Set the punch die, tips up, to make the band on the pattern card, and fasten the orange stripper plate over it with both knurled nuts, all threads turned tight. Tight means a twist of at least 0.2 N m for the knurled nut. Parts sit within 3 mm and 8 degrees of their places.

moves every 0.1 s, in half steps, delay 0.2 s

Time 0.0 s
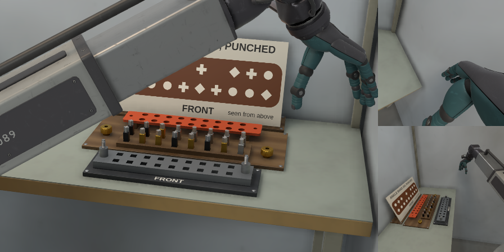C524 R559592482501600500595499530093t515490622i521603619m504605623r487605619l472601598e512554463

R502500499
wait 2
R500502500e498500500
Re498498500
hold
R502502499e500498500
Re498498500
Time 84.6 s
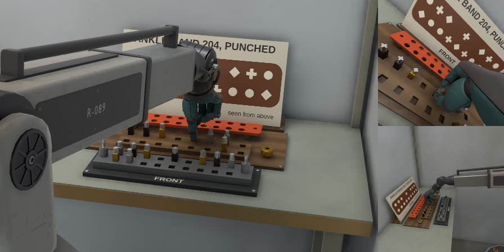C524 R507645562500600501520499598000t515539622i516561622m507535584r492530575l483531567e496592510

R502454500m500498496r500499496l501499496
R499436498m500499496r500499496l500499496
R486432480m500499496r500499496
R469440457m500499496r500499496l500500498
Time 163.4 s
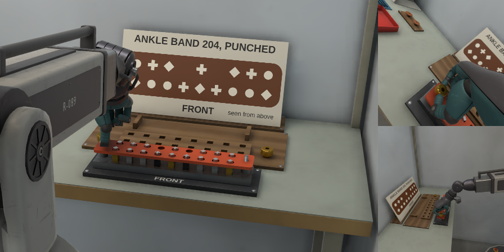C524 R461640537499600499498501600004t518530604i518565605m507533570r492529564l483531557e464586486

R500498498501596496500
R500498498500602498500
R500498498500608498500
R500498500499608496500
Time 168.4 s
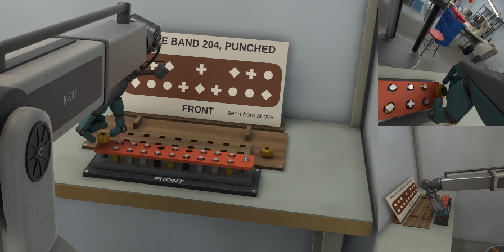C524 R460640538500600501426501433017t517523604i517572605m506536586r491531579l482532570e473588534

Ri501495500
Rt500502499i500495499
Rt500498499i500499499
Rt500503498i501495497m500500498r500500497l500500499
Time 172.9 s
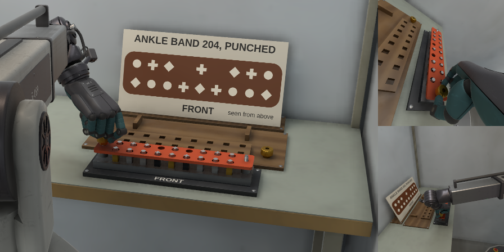C524 R460641537500600501585501447007t517528605i518566606m507533570r492529565l483531557e437588525

R505500497500392500500t499495500m500502509l500499506
R504500499502392500500t500499499i499503499m500502509r500502509l500500506
R504498501502392500500t501501499m500502508l500501509
R502498500502390500500m499502507r500501505
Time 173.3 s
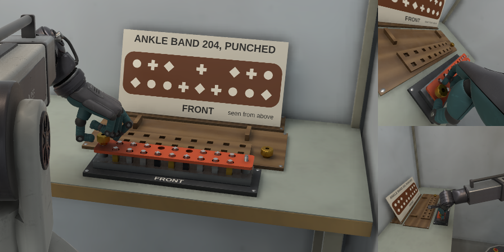C524 R461641537500600500598500520017t516522605i517573606m507534577r492529568l483530560e436587505

R502498500502390500500m499501506r499501504l499501507
R504498501502392500500m500501504l500501502
R504498501504400501500r500501502l500501502
R506498501504402501500l500501502
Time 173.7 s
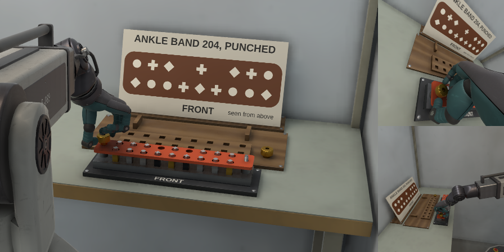C524 R461641537500600499553501585017t517523604i517573605m506536585r491531577l482532568e447587488

R505500503502402500500
R503500503501400502500
R501500502501396502500
R501498504501394502500
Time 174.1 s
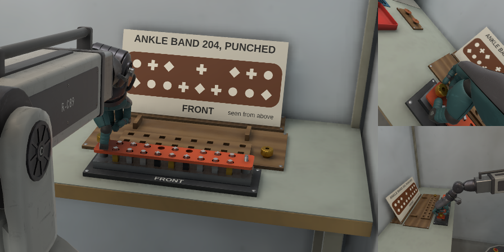C524 R461641537501600500482501598017t517523604i517573605m507536586r492531578l482532570e463587485

R501498504499392504500
R501498504499390504500
R501500502500390502500
R502500500498390501500
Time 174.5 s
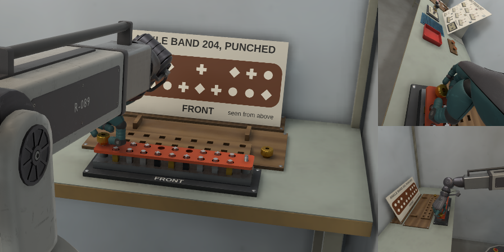C524 R461641538501600501417500556017t517523604i517573605m507536586r492531578l482532570e478587498

R500498500498392501500
R500498502498392501500
R500498502498402500500
R502498500498418500500
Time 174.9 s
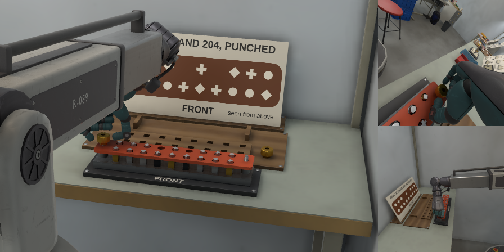C524 R460641538500600502402501478017t517523604i517573605m507536586r492531578l482532570e481588519

R500498500498446501500
R500500500498476500500
R502500500498494500500
hold
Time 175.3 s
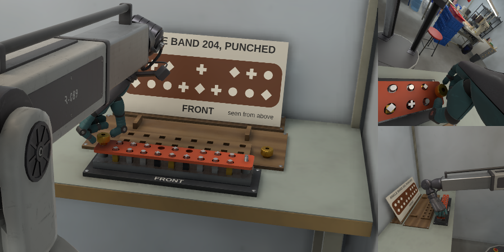C524 R460641538500600501425501433017t517523604i517573605m507536586r492531578l482532570e474588533

hold
Rt501504500i501496500
Rt501505500i501495500
hold
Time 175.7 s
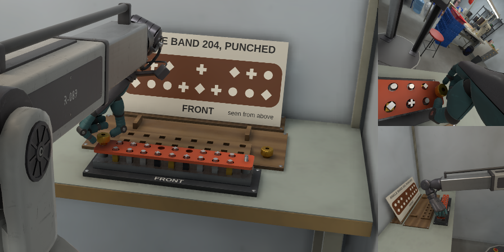C524 R460641538500600500426500433017t517523604i517573605m507536586r492531578l482532570e474588534

Ri500495500
Rt500502500i500495500
Rt500502500i500498500
Rt500503500i500501500
Rt500500499i501497498
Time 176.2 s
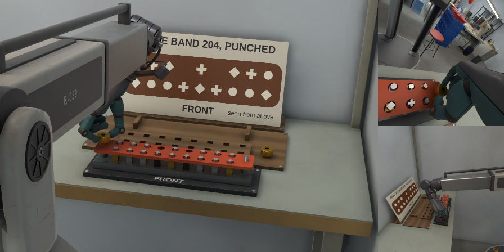C524 R460641538500600500426500433008t517528604i518566606m507536586r492531578l482532570e474588534

Rt500504497i501492496m500499497r500499497l501499498
Rt501508496i502487494m500498496r500499496l501499496
R502500499500510500500t501510496m500498496r500499496l502499496
R502498500500528500500t501511496i502488494m500498496r500499496l502500496
R504500501500548500500m500498496r500499496l502500496
R504500501500566500500m500499496r500499496l501499496
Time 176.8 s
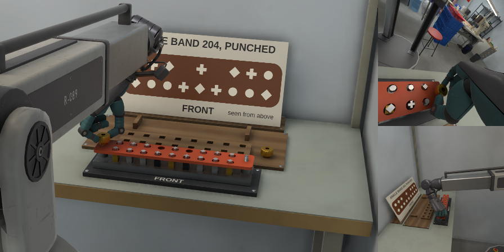C524 R460641538500600500422501437005t517529604i518565605m507534582r492530575l483531566e474588534

R504500499500584502500m500499496r500499496l500499496
R504500499501600502500m500499496r500499496l500499496
R504500499502608500500m500499496r500499496
R504500499502608500500m500499496r500499496l501500498
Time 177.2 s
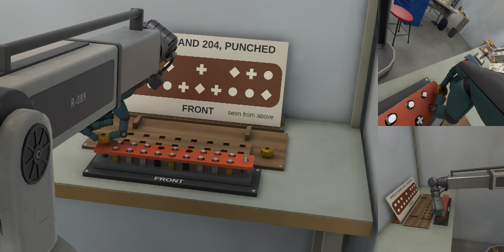C524 R461641538501600500401501487004t517530604i518565605m507533577r492529570l483530561e480588523

R504500499501610502500m500500496r500500496l500501498
R503500497501608502500
R503500497502610500500
R503500497502610499500m500501498r500500497
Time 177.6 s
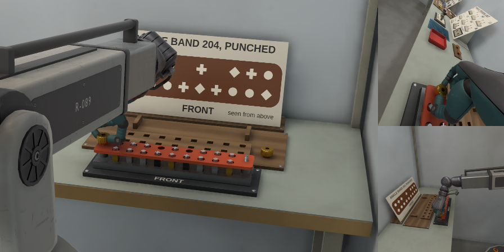C524 R461641538500600500422500563004t517530604i518565605m507532572r492528566l483531557e480587502

R503500497502606499500
R503500497502598499500
R500500498502594499500
R500500498502594499500
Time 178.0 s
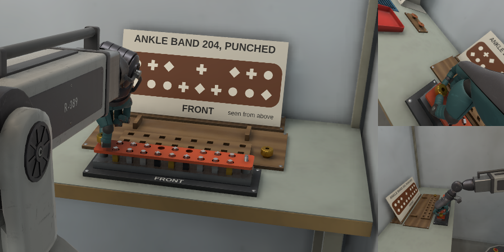C524 R461641537499600499491501600004t517530604i518565605m507533570r492528564l483531556e466587486

R500500498500596498500
R500500498500600498500
R500500498501608496500
R500500500501610496500
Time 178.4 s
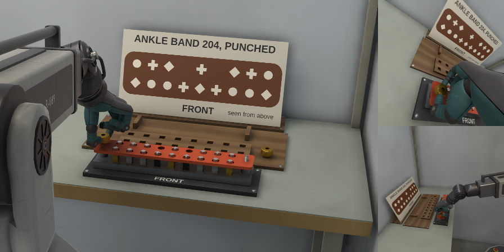C524 R461641537498600500559501581004t517530604i518565605m507533570r492528564l483531556e450587486

R502500500499610498500
R502500500499610498500
R502500500499610498500
R501500502498610500500
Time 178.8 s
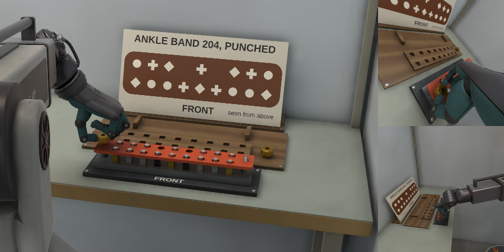C524 R460641536499600502599501513004t517530604i518565605m507533570r492528564l483531556e437587501

R501500502496606499500
R502500500496594499500
R502500500498574500500t503511495i502489495
R504500501498542501500
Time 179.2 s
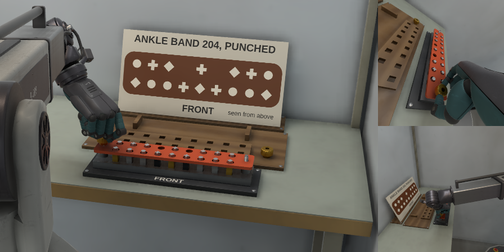C524 R460641537501600502578501438004t516530604i518565605m507533570r492528564l483531556e436588523

R504500501498514501500
hold
hold
R504500499498496500500t502506498i501494498r500500499
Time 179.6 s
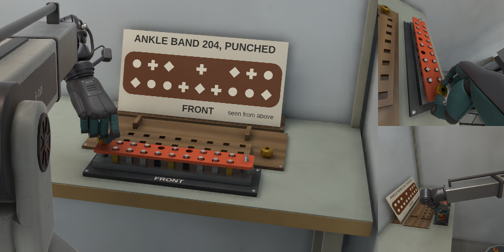C524 R460641537500600501559501420004t517530604i518565605m507533570r492528564l483531556e441588531

R504500499498490500500t501500500i500501500r500500501
R504500499500476500500t500499500r499500500
R504500499500460500500r500500499
R504500499498440500500t500499500i500501500r500500499
